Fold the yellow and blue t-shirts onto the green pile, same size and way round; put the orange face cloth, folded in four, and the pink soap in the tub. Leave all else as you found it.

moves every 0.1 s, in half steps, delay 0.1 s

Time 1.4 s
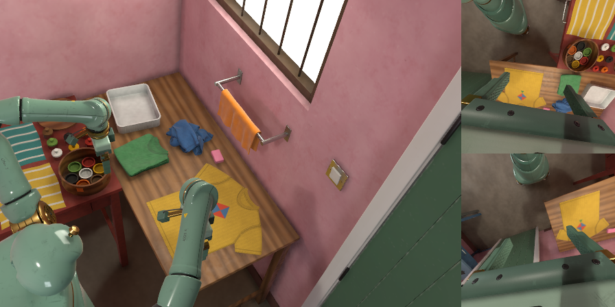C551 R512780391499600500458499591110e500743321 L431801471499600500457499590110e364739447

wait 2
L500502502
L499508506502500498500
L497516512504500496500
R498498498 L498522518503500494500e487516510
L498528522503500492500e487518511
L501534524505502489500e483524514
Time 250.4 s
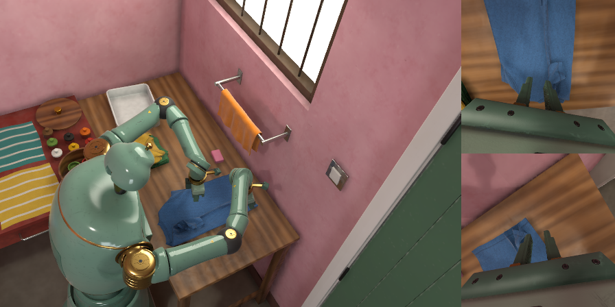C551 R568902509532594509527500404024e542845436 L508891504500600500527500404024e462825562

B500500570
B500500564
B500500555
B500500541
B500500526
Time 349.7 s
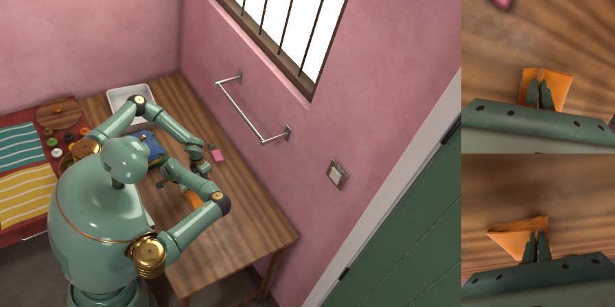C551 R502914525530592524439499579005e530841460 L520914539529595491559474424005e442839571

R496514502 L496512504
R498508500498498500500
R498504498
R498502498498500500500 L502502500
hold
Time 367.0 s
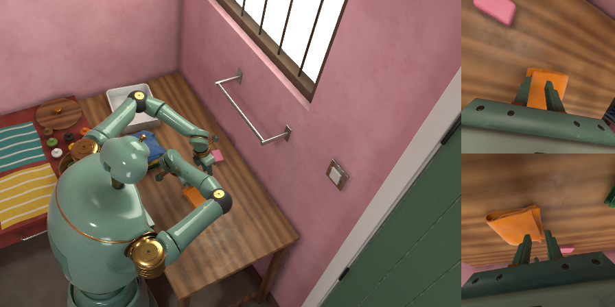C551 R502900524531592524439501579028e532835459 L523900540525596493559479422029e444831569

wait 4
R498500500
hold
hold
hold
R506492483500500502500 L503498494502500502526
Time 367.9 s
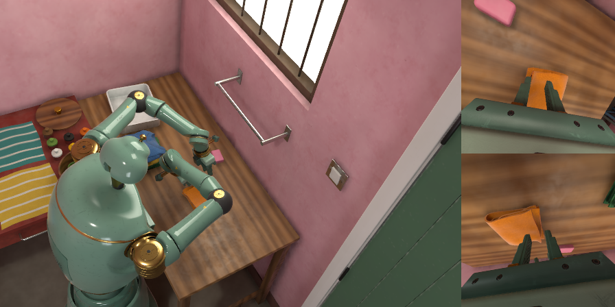C551 R502900524531592524439501579028e532835459 L523900540525596493559479422029e444831569

R514486464502500504500 L507498487504500504500
R526480445505500506500 L511496477507498505500
R532476430503500508500 L515494470509498507500
R536472422503500508500e558492421 L517494470511500507500
R538472421503500508500 L515496470511500507500
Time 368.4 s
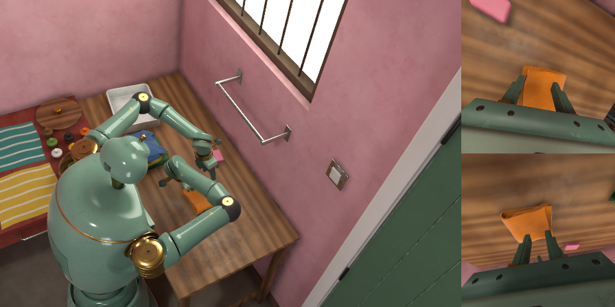C551 R508896512527593526439496579028e544832444 L526899535521598498561486422055e452828564

R538474421503500508500 L513498468511498507500
R538474421503502508500 L511500469511498507500
R540476421503504508500 L506504467509500507500
R544478423501506508500 L504508467509500507500
R546480422499508508500 L500512466509500505500
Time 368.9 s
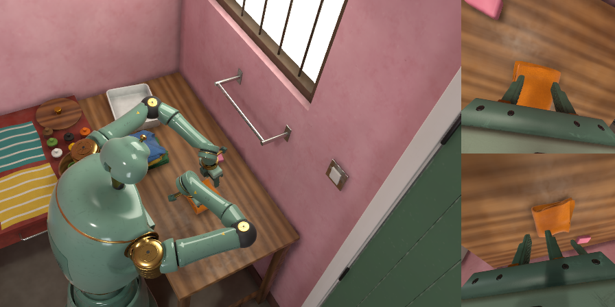C551 R518889491520593529440488579028e555830418 L529900527514599507562497421055e462826556

R546482422499508510500 L498516464509500505500
R544482423499508510500 L496518464509500505500
R546482422499508508500 L496518466509500505500
R546482422501508508500 L496518466509500505500
R546482422501508508500 L496516466509500505500
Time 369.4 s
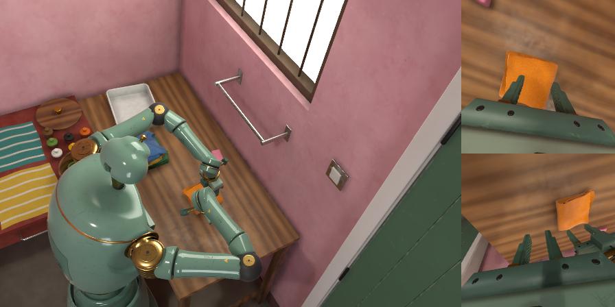C551 R530884471514595528447483583028e556831388 L528904518509598515562506422055e469827548

R546482422499508508500 L496516464509500505500
R544482425499506508500 L496516466509500505500
R535486438499506506500 L495514474507500505500
R525490455498504504500 L496508480506500503500
R514494478 L499504490
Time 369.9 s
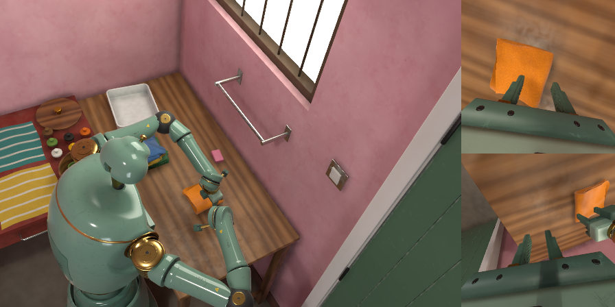C551 R540880452509595529454479586028e548832365 L528909510504597522561515422055e475828540

R505496493500502500500
hold
hold
L498502498
L496520502
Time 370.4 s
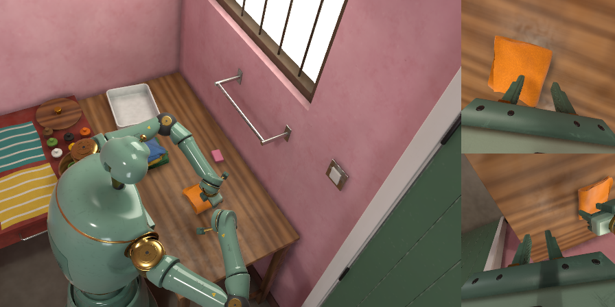C551 R541880451509595528455478587028e547832364 L528909509504597523561516423055e475828539

L494538505
L497542506
L496536504
L496522502
L498510500
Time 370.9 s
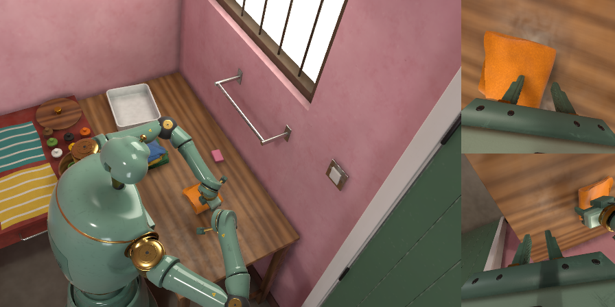C551 R542880451509595528455479587028e547832364 L527919510504597523561516423055e476834539

L500504502
L500504502
L500504500
L498504500
L498504502
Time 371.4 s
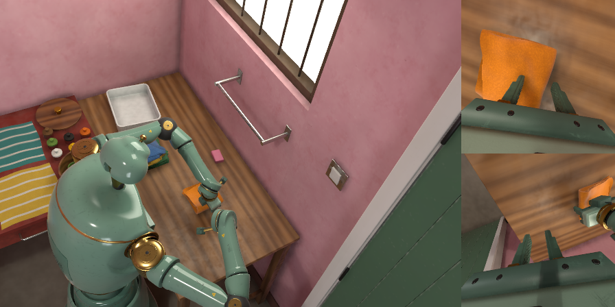C551 R541880451509595528455479587028e547832364 L527920510504597523561516423055e476835539

hold
hold
L500502500
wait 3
L498502504498500500460
L495500509498500500460
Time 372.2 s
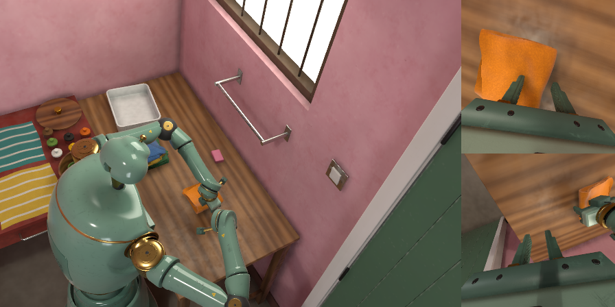C551 R541880451509595528455479587028e547832364 L527920510504597523561516423055e476835540

L491500511500500500460
L489500511500502500490
L489502513500500500492
L489502513500500500492
L491502509500500500494
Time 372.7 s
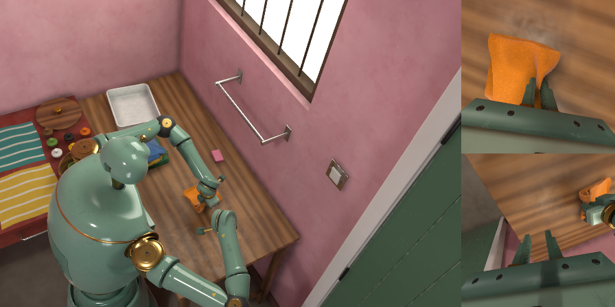C551 R541880451509595528455478587028e547832364 L525919513504597523561516422012e474834543

L493504507500500500494
L494504505500500500495
L496504504500500500495
L498504504500498500495
hold
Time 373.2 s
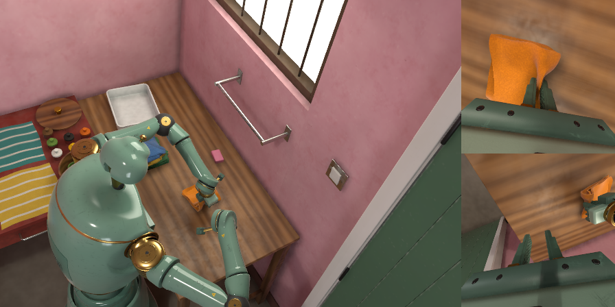C551 R541880450509595528455479587028e547832364 L524919514504597523561515422010e473834544

hold
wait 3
L495488507500500502500
L491470511498500502500
L486450516496502502500
L482434520496502502500
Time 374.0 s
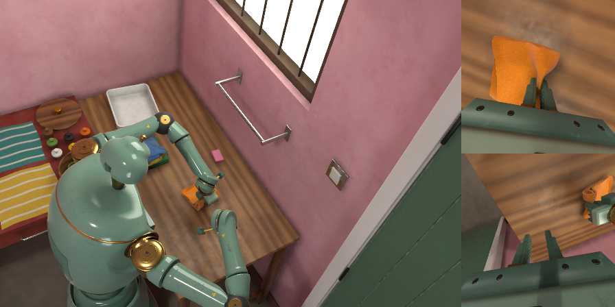C551 R542880451509595528455479587028e547832364 L523915516504598522561515422009e471830547

L482426520496502502500
L482426522498504502500
L482426522498506502500
L482424522498508500500
L484424522498510500500
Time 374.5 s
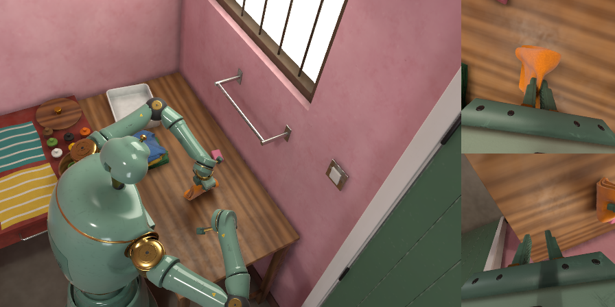C551 R542880451509595528455478587028e547832364 L518896521504598519558513419009e462817553

L484426522498510500500
L483428524498510500500
L481430526498510500500
L477432529500510500500
L475434531500512498500
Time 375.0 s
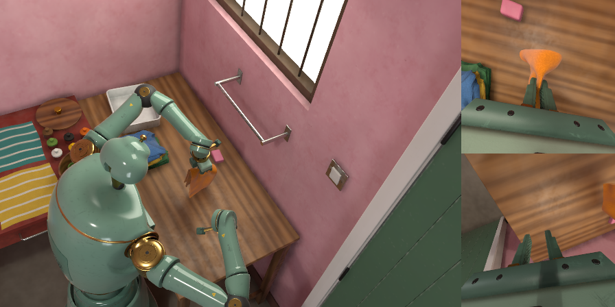C551 R542880451509595528455478587028e547832364 L514877528506598516550511414009e451806558

L472436537502514498500
L470438540502516500500
L470438540502516500500
L472442537502516498500
L475452531500512498500
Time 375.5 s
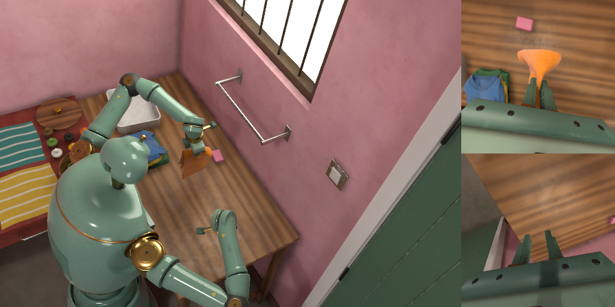C551 R542880451509595528455478587028e547832364 L506860538511598516539511409009e436799562

L480464522500508500500
L491480513
hold
hold
L498500498500502500500
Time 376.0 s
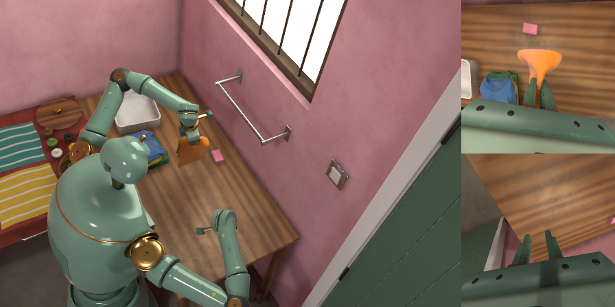C551 R542880451509595528455479587028e547832364 L503854542512598516535510407009e431797563

hold
hold
L500498500500502500500
B500500507
B500500521
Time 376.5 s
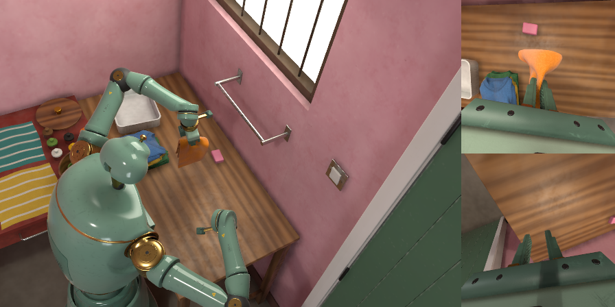C551 R542880451509595528455479586028e548832365 L503854542512598516535510407009e430797563

L498500500 B500500537
L498500500500502500500 B500500551
B500500562
B500500568
B500500571
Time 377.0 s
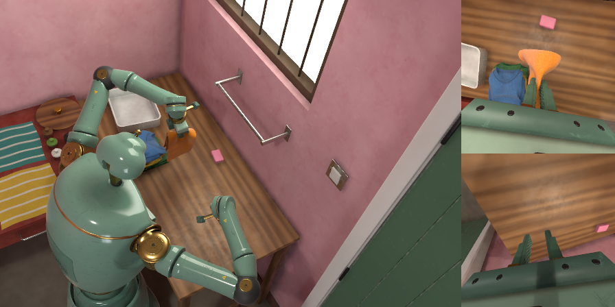C551 R537880471504595529441478577028e559832390 L484854554509598517549511414009e406797562

B500500570
L498498500500498500500 B500500564
B500500554
B500500541
L500498498502498500500 B500500526
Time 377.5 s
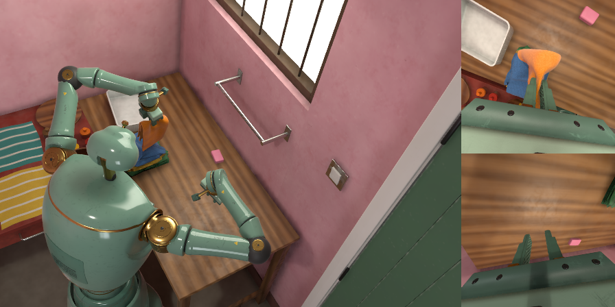C551 R526880496497596529425479562028e565832420 L455854565505598519567510427009e380797556

hold
hold
L502500498
L500500498500498500500
hold
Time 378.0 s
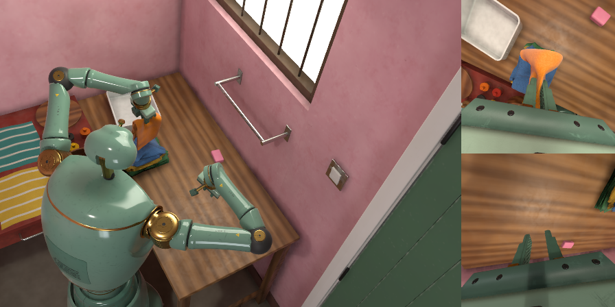C551 R524880499496595529423479560028e566832422 L452854566505598520570511429009e377797555

hold
hold
hold
hold
hold
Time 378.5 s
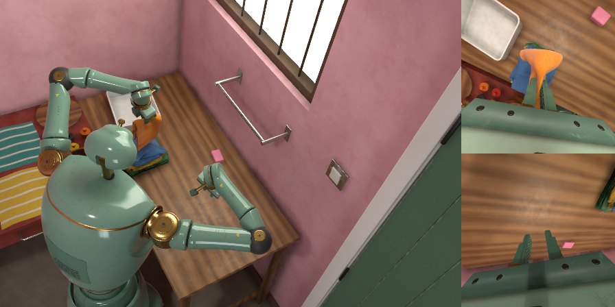C551 R524880499496595529423479560028e566832422 L452854566505598520570511429009e377797555

hold
hold
hold
hold
hold
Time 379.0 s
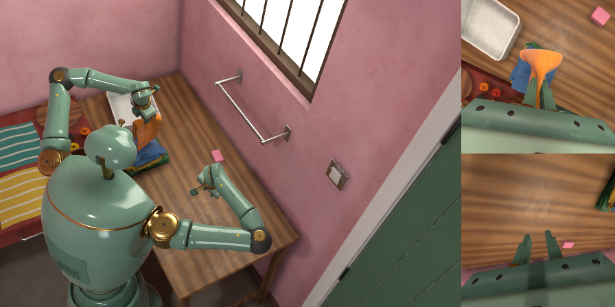C551 R524880499496595529423479560028e566832422 L452854566505598520570511429009e377797555

hold
hold
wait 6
L496500515502500500500
L489500531504504502500
L481500550504508502500
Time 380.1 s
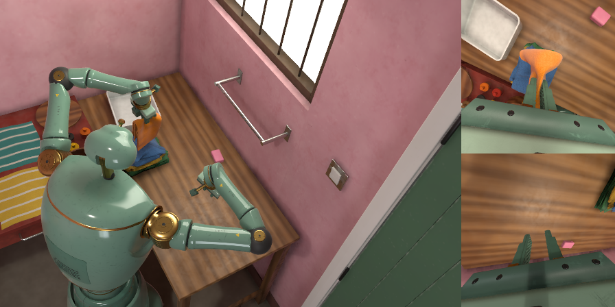C551 R524880499496595530423479560028e566832422 L451854568505598520569511429009e377798555

L479498563506508503500
L478498571506508503500
L478500571508510503500
L476500571508512503500
L476500571508512503500
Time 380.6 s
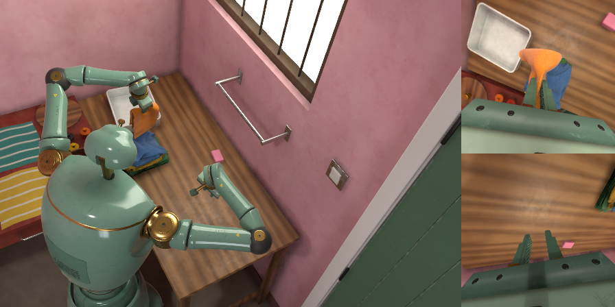C551 R524880499496595529423479560028e566832422 L445855585505597525562517424009e373800556

L476500571508510503500
L478500571508510503500
L478500571511512505500
L476504571511512505500
L474506569513512505500
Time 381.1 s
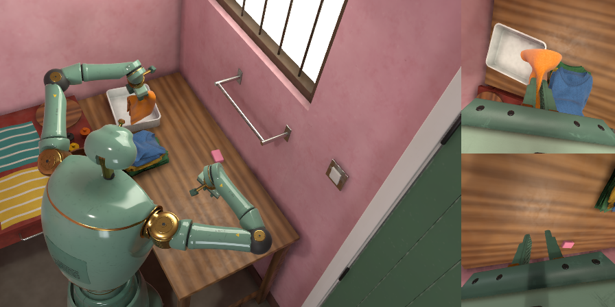C551 R524880499496595529423479560028e566832422 L439855604504595531554524419009e371803557

L472508570515512504500
L474510569516512502500
L474510569516510502500
L474510569517510504500
L474510569517512504500
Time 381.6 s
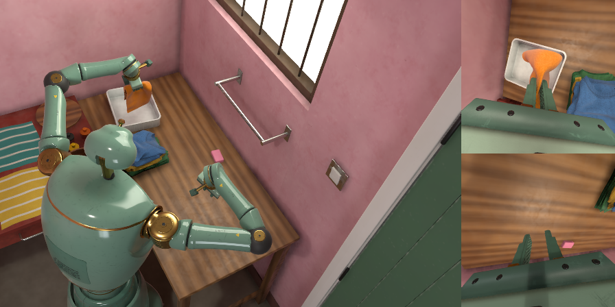C551 R524880499496595529423479560028e566832422 L432858623505591541546535418009e370808559

L473512567517512504500
L473514567516512502500
L475522563518510502500
L477528561520508502500
L476534557520506502500
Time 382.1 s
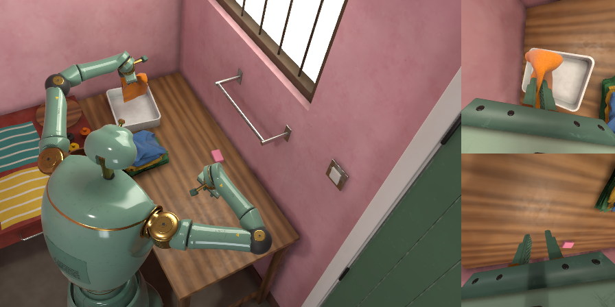C551 R524880499496595529423479560028e566832422 L424863641506584553537548420009e369815562

L478538555520506502500
L481546546520504502500
L484552540520504502500
L487558530
L490560519
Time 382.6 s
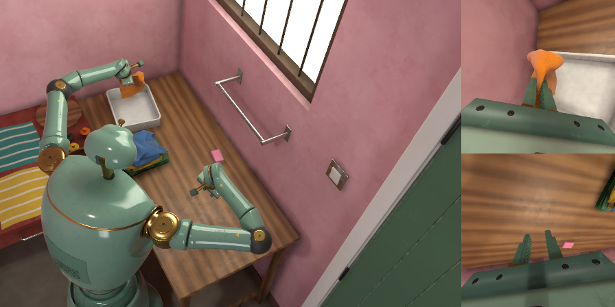C551 R524880499496595529423479560028e566832422 L418876654507575566532561428009e368824564

L495552511
L498540504
L500520500
L500506500
hold
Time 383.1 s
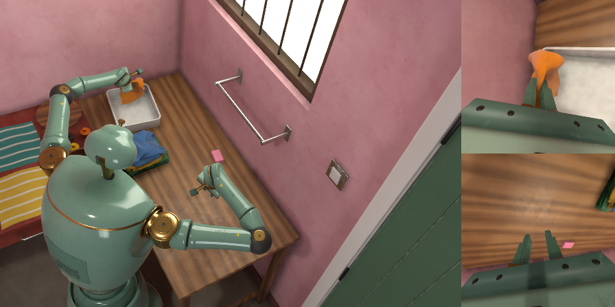C551 R524880499496595529423479560028e566832422 L417886656507574566533561428009e369829565

L500498498502502500500
hold
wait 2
L500498500
hold
hold
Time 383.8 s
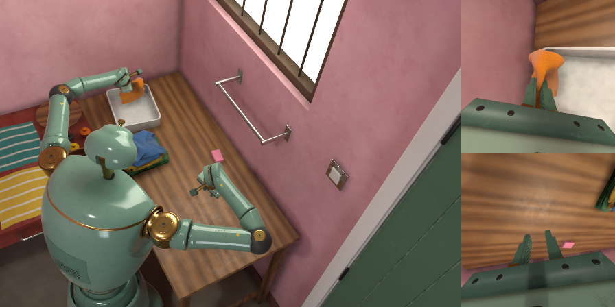C551 R524880499496595529423479560028e566832422 L417886656508574567532561428009e369829565

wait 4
L496502504502500502500
L493510511
L490518515500498504500
L488524515500496504500
L491526509500496504500
L496528502500498504500
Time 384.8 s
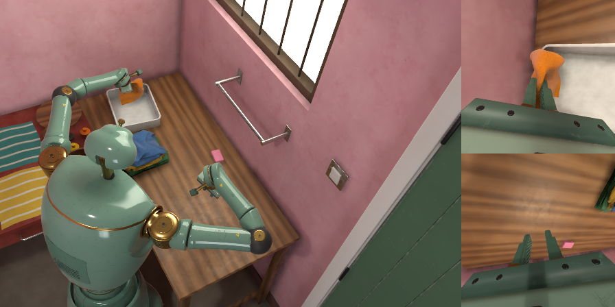C551 R524880499496595529423479560028e566832422 L415891659505575566532562428009e372833565

L501528494
L506530485500498502500e506502501
L508530479496498502500
L509526475494498501500
L511526473492498499500
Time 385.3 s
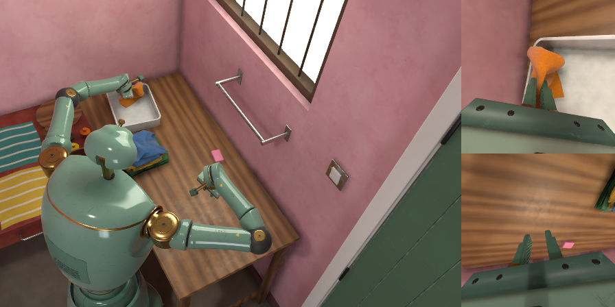C551 R524880499496595529423479560028e566832422 L416899656502576565532561427009e374834566

L511526473492498499500
L513526470492498501500
L513524470490498501500
L513522470488498499500
L513522468488500497500
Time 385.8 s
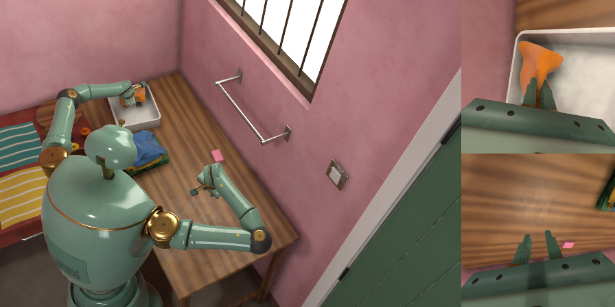C551 R524880499496595529423479560028e566832422 L420906649501581558534554423009e375835566

L512522466486500498500
L513520468486498498500
L513516472490498497500
L508512479492498497500
L503506490494500499500
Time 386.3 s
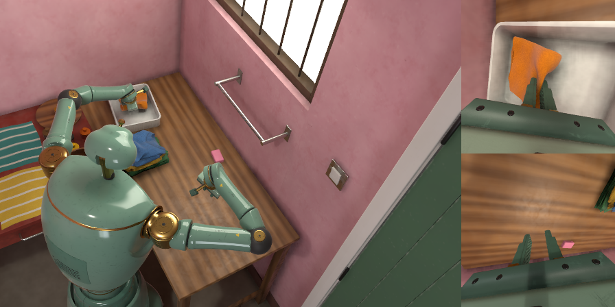C551 R524880499496595529423479560028e566832422 L423911641503587550536546419009e375836566

hold
hold
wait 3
L498498498
hold
hold
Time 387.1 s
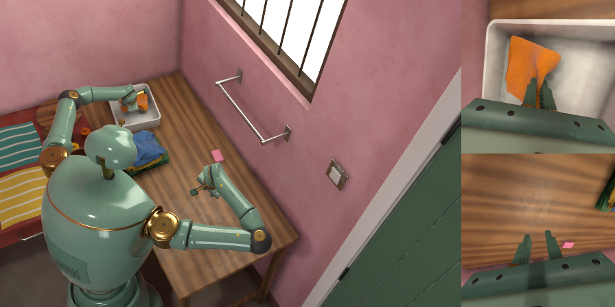C551 R524880499496595529423479560028e566832422 L423912641503587548536544418009e375836566

hold
L501508492494498499500
L504514485490498497500
L506518485490500497500
L506516485490500497500
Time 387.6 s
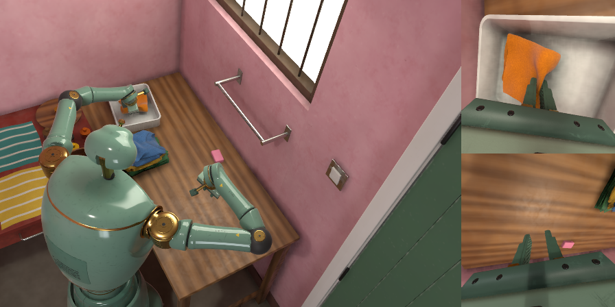C551 R524880499496595529423479560028e566832422 L424914639504590544537540416009e376838566

L505510489
hold
hold
hold
L498500498500500500524
hold
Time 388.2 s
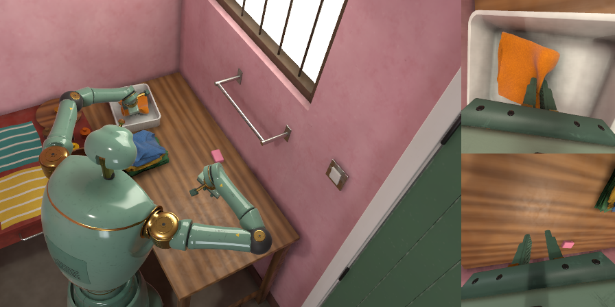C551 R524880499496595529423479560028e566832422 L425916637504591542538538415016e377838566

hold
L500498500
hold
hold
L500492496
L501484488
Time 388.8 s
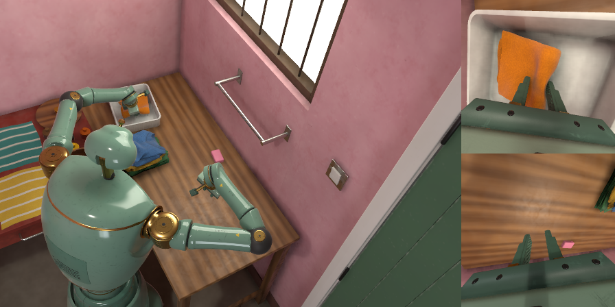C551 R524880499496595529423479560028e566832422 L425916637504591542538537415033e376838566

L502472482500498500500
L506460477
L508452477498500498500
L506448477
L506446477496500498500
